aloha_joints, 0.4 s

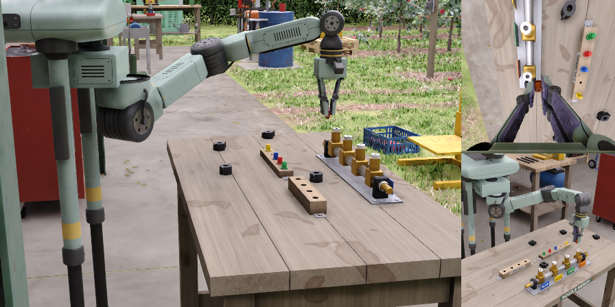R joints -58 110 83 66 74 105 70, 780 230 162, -1 -1 -100, -99 -16 1, 12. Torso joints 606. Base. Camera 473 -1619 518, 1 97 -26, 100 -1 -1
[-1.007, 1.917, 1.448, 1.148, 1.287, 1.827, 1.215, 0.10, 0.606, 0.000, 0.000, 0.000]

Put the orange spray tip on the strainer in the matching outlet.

[-0.919, 1.918, 1.475, 1.024, 1.317, 1.830, 1.260, 0.07, 0.606, 0.000, 0.000, 0.000]
